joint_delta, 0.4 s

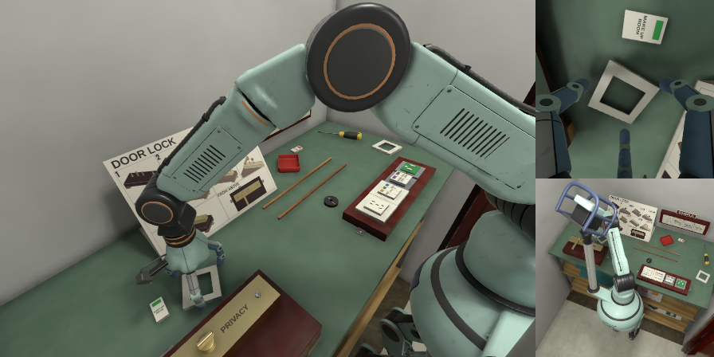R joints -47 47 80 -7 48 72, 391 438 33, 0 0 -100, 93 -36 0, 108, tips 0 -62 147, 54 31 147, -54 31 147. Torso joints 288. Base. Camera 27 482 547, 65 -47 -60, -63 -78 -6

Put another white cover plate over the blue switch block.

R502519500498482501476t500512500i489495500m511494500 B500500500
